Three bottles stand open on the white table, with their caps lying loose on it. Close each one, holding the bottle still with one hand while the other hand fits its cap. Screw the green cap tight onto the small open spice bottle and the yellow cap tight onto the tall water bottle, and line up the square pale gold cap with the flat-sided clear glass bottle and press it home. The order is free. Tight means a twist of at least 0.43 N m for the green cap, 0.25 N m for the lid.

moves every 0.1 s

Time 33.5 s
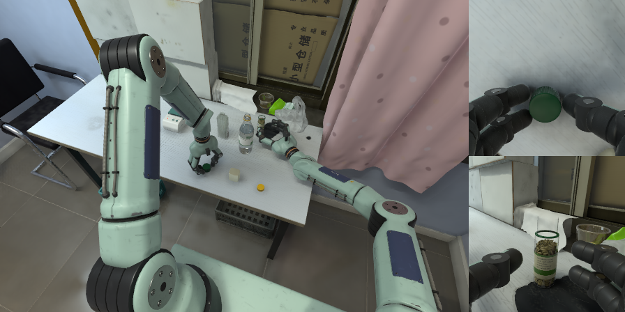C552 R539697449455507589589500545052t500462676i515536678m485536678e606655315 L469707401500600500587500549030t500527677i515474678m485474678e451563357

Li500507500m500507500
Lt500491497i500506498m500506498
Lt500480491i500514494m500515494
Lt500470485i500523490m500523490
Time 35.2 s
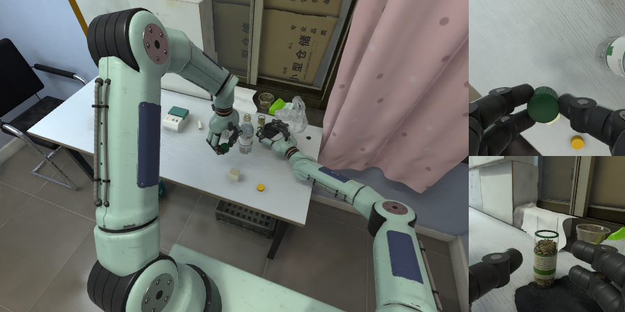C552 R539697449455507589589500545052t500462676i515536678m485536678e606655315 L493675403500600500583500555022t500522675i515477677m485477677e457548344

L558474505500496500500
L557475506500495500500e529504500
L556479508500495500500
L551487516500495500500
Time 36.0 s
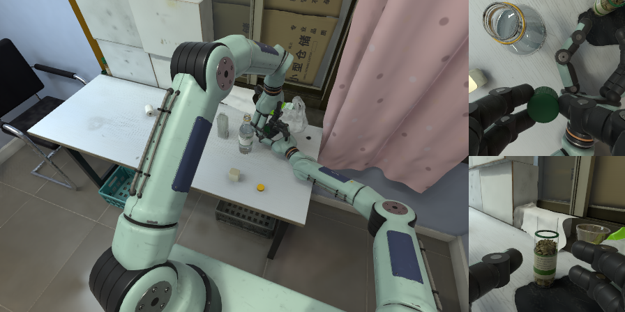C552 R539697449455507589589500545052t500462676i515536678m485536678e606655315 L532668420500600499576501565022t500522675i515477677m485477677e484563351

L519515531501497499500
L517513527
L516511527501498500500
L514510523501498500500
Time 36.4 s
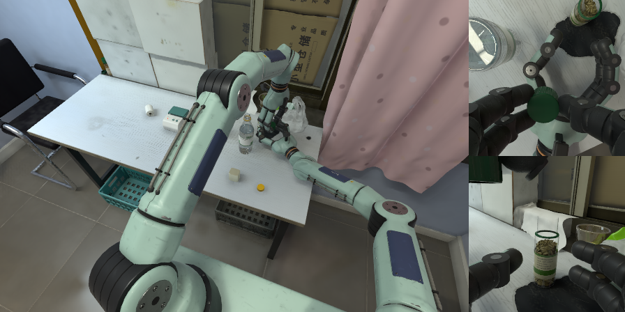C552 R539697449455507589589500545052t500462676i515536678m485536678e606655315 L539673431499600499573501568022t500522675i515477677m485477677e493580357

L510508517501498499500
L507506513
L507505513501499500500
L508506512500499500500
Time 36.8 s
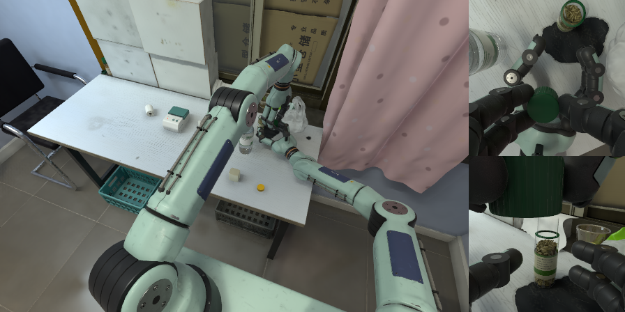C552 R539697449455507589589500545052t500462676i515536678m485536678e606655315 L543675437500600500572500569022t500522675i515477677m485477677e498594360

L507505509500499500500
hold
hold
hold
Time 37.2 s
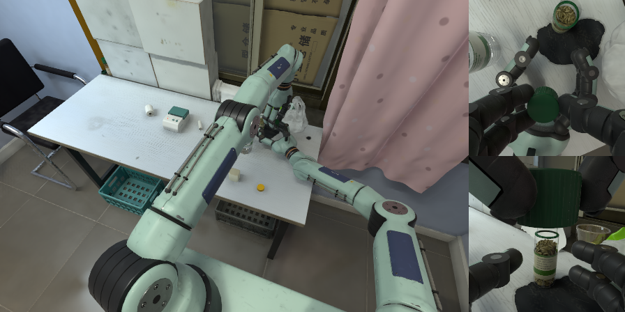C552 R539697449455507589589500545052t500462676i515536678m485536678e606655315 L544676438500600500572500570022t500522675i515477677m485477677e501605361

hold
R494503509
R489505518
R486507522
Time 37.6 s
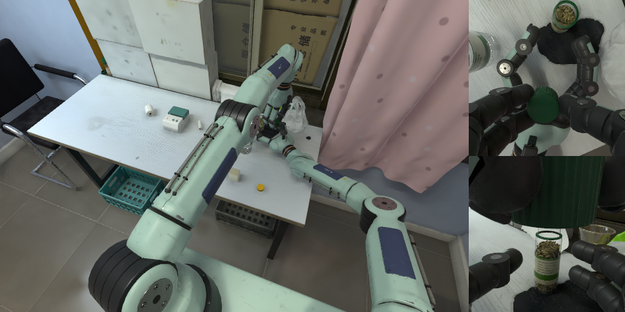C552 R536698454455507589589500545052t500462676i515536678m485536678e600654318 L544676438500600500572500570022t500522675i515477677m485477677e501604361

R490507520
R493506515
R495503511
R497501507
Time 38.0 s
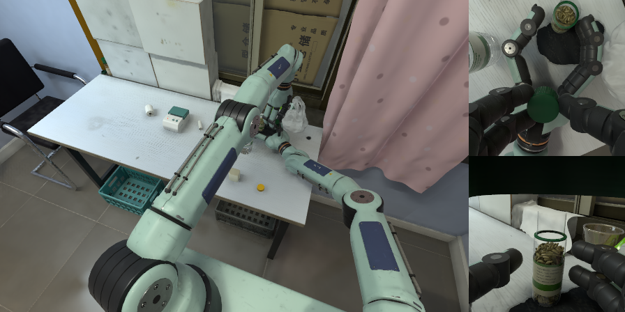C552 R533700460455507589589500545052t500462676i515536678m485536678e588654323 L544676438500600500572500570022t500522675i515477677m485477677e501604361

hold
hold
Rt500501500i500498500m500498500
Rt500505500i500495500m500495500
Rt500508500i500492500m500492500
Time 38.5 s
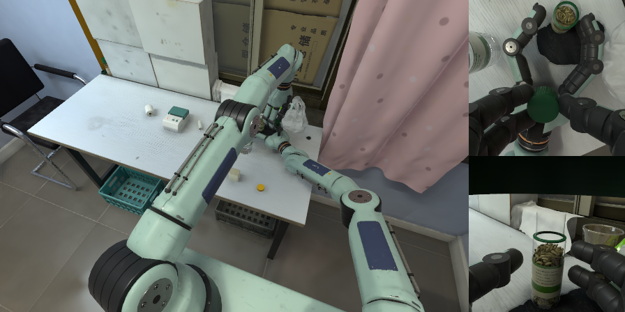C552 R533700460455506589589500545049t500463676i515534678m485534678e587654323 L544676438500600500572500570022t500522675i515477677m485477677e501604361

Rt500510500i500490500m500490500
Rt500511500i500489500m500489500
Rt500511500i500488500m500488500
Rt500503499i500498499m500497499
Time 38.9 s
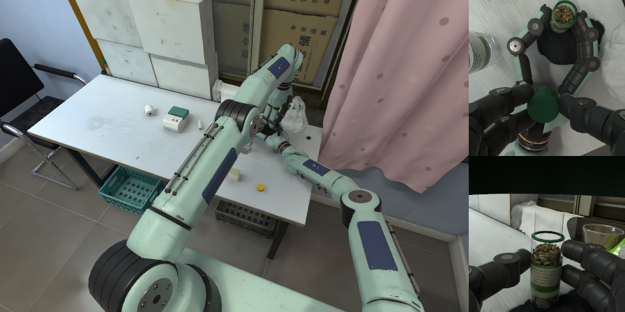C552 R533700460455506589589500545029t500473677i515524679m485525679e587654323 L544676438500600500572500570022t500522675i515477677m485477677e501604361

Rt500516494i500487495m500487495
Rt500529487i500478491m500477491
Rt500534485i500473490m500473490
Lt500473488i500525490m500525490
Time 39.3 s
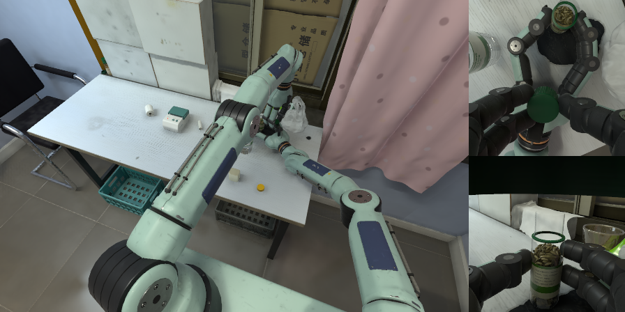C552 R533700460455506589589500545026t500476676i515523678m485524678e587654323 L544676438500600500572500570022t500522675i515477677m485477677e501604361

hold
Rm500473489
hold
hold
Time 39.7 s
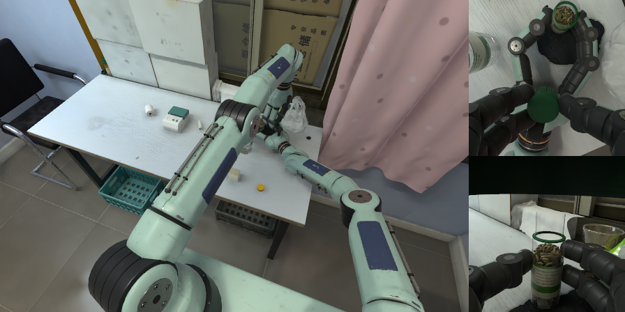C552 R533700460455506589589500545025t500476676i515524678m485524679e587654323 L544676438500600500572500570022t500522675i515477677m485477677e501604361

hold
R502497497
R505494491
R510494481
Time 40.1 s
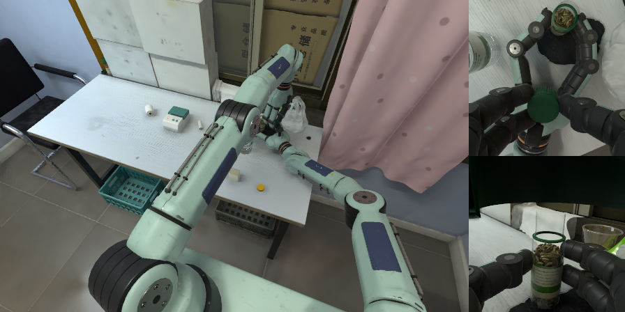C552 R533700459455507589589500545025t500476676i515524678m485524679e591654322 L544676438500600500572500570022t500522675i515478677m485478677e501604361

R514497471
R516499466
R516499465
R516499466
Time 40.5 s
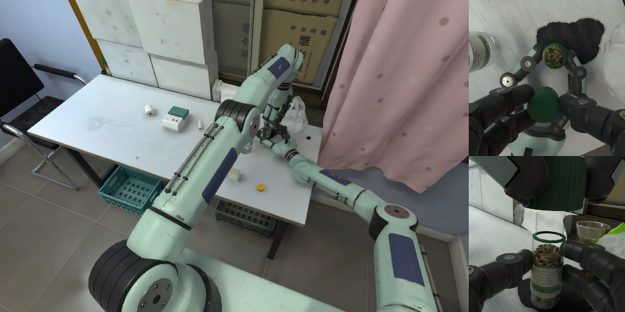C552 R540699446456507589590500544025t500476676i515524678m485524679e609657312 L544676438500600500572500570022t500522675i515478677m485478677e501604361

R514501469e530504477
R509504479e518505484
R504505489e508505491
R501504496
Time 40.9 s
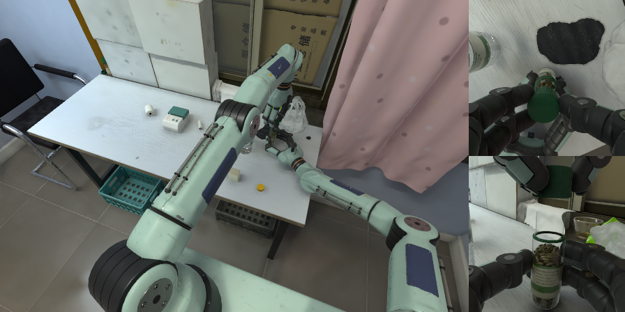C552 R544700436455507589589500545025t500476676i515524678m485524679e617659305 L544676438500600500572500570022t500522675i515478677m485478677e501604361

hold
hold
hold
hold
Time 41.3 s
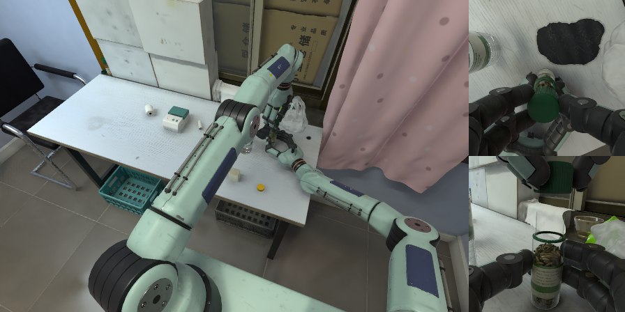C552 R544700436455507589589500545025t500476676i515524678m485524679e618659305 L544676438500600500572500570022t500522675i515478677m485478677e501604361

hold
hold
hold
L500504501
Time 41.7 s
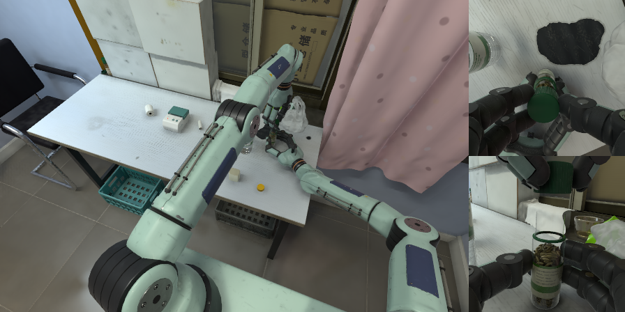C552 R544700436455507589589500545025t500476676i515524678m485524679e618659305 L544676438500600500572500570022t500522675i515478677m485478677e501604361

L500509501
L500510501
L500508500
L500506500
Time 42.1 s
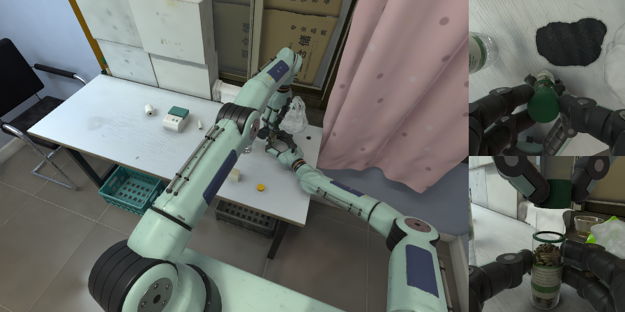C552 R544700436455507589589500545025t500476676i515524678m485524679e618659305 L544680439500600500572500570022t500522675i515478677m485478677e501607361

L500505500
L500504500
L500503500
hold
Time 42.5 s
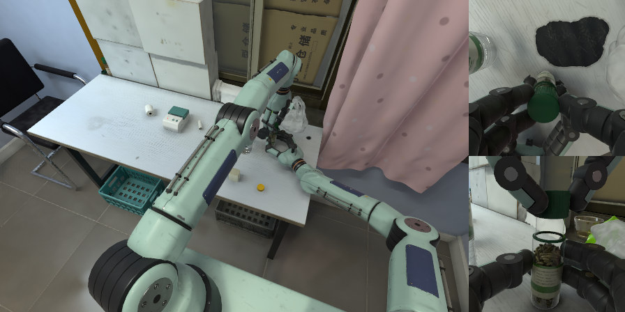C552 R544700436455507589589500545025t500476676i515524678m485524679e618659305 L544682439500600500572500570022t500522675i515478677m485478677e501607361

L500501500
L500500500
hold
hold
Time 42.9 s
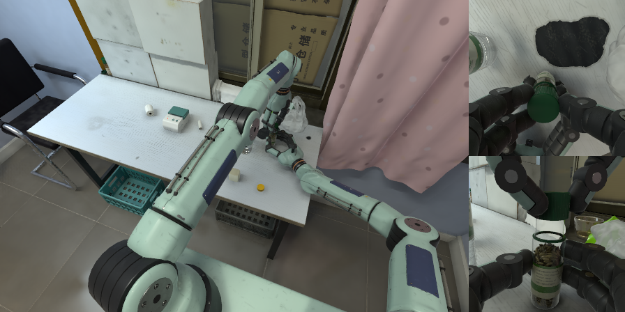C552 R544700436455507589589500545025t500476676i515524678m485524679e618659305 L544682439500600500572500570022t500522675i515478677m485478677e501607361

hold
hold
L500504500
L500507500
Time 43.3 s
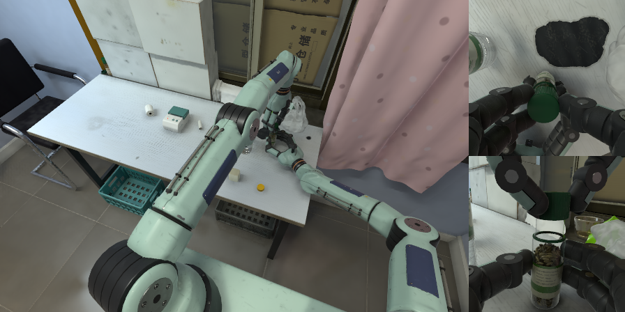C552 R544700436455507589589500545025t500476676i515524678m485524679e618659305 L544682439500600500572500570022t500522675i515478677m485478677e501608361

L500510500
L500508500500502500500
L500506500500514500500
L500502500500527500500
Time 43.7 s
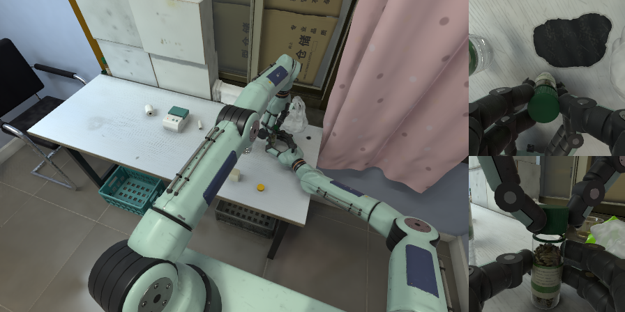C552 R544700436455507589589500545025t500476676i515524678m485524679e618659305 L544685439500600500577500564022t500522676i515478677m485478677e501609361

L500502499500537500500
L501502499500543499500
L501502499500545499500
L500502499500546500500
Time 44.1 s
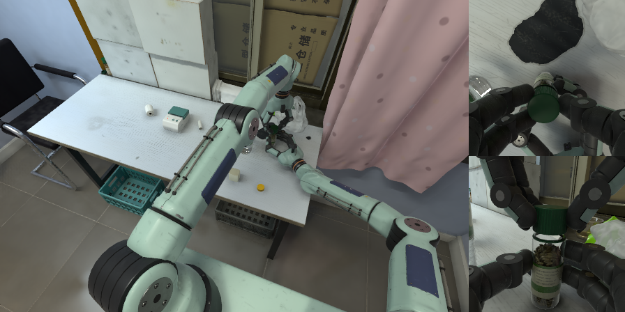C552 R544700436455507589589500545025t500476676i515524678m485524679e618659305 L544685438500600500599500511022t500522676i515478677m485478677e500607362

L500502499500546500500
L500502499500546500500
L500502499500545499500e493496504
L500502499500545499500
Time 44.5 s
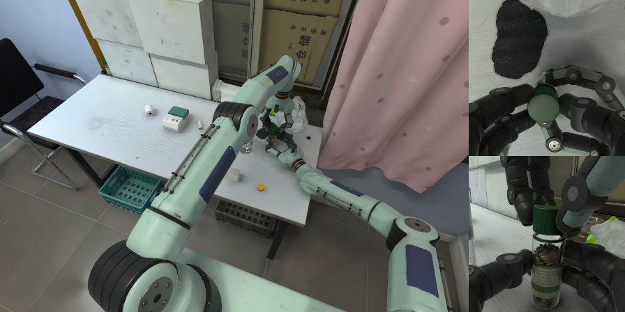C552 R544700436455507589589500545025t500476676i515524678m485524679e617659305 L544686438500600500586500448022t500522676i515478677m485478677e499606362

L499502499500546500500
L499502498500546500500
L499502499499546500500
L499502499499546500500
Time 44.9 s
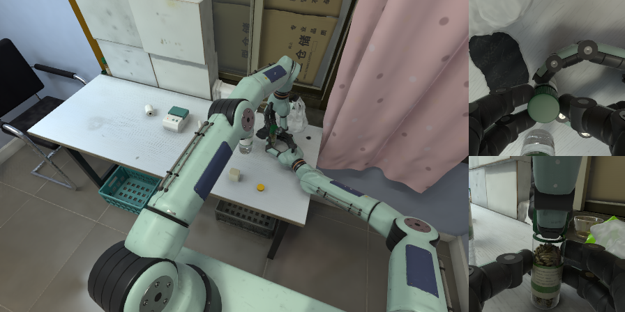C552 R544700436455507589589500545025t500476676i515524679m485524679e618659305 L544686438500600500536500407022t500522676i515478677m485478677e497604363

L499502499500545500500
L499502499500545500500
L499502499499544500500
L499503500499544500500
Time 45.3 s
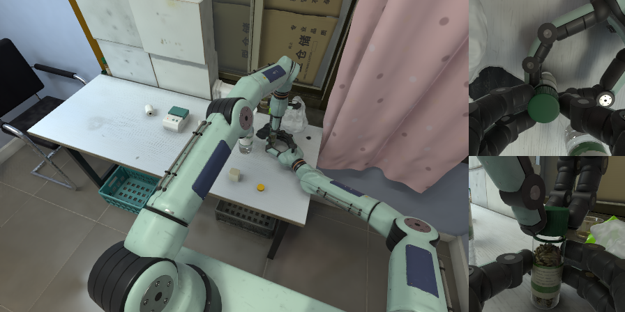C552 R544700436455507589589500545025t500477676i515524679m485524679e618659305 L543686437500600500473500404022t500523676i515478677m485478677e496603363

L499503500500544500500
L499503500500544500500
L499504500500544500500
L499504500499544500500
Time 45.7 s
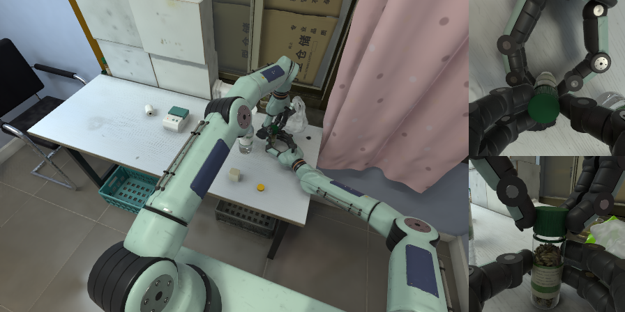C552 R544700436455507589589500545025t500477676i515524679m485524679e618659305 L543686438500600501426501433022t500523676i515478677m485478677e495603364

L499504500499543501500
L499505501500542501500
L499505500500542500500
L499505500500542500500
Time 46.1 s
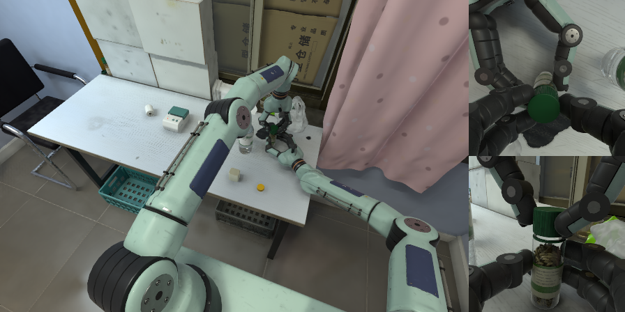C552 R544700436455507589589500545025t500476676i515524679m485524679e617659305 L543686438500600501401500488022t500523676i515478677m485478677e495604364

L500505501500542501500
L500505501500543501500
L500506501500543501500
L500506501500542501500
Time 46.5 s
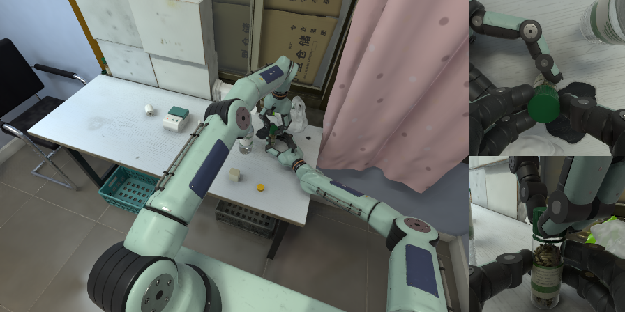C552 R544700436455507589589500545025t500476676i515524678m485524678e617659305 L543686439501600500412500547022t500523676i515478677m485478677e495606364

L500505501500539501500
L500505500500534501500
L500505500500524500500
L500505500500512500500
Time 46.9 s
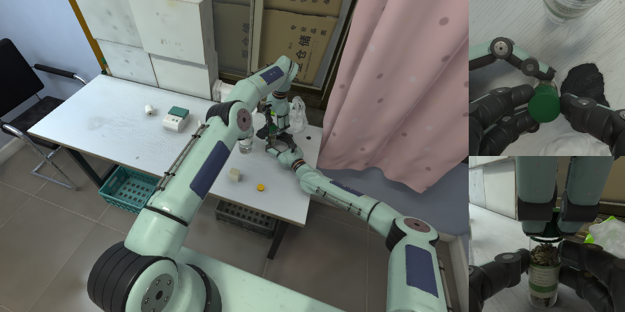C552 R545700436456507590590500544025t500473678i515521677m485522677e617659305 L543686439500600500448500585022t500523676i515478677m485479677e495607364

hold
hold
hold
hold
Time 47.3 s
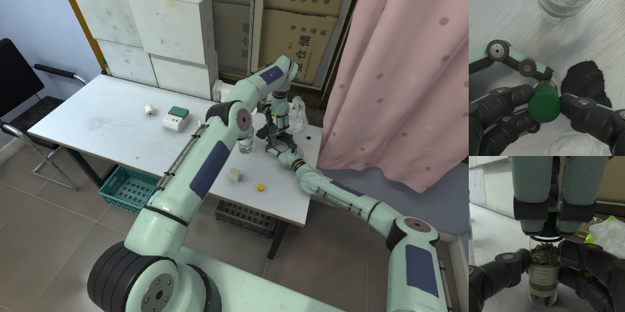C552 R545700436456507590590500544025t500474678i515521677m485522677e618659305 L543686439500600500450500587022t500523676i515478677m485479677e495607364

hold
hold
hold
hold
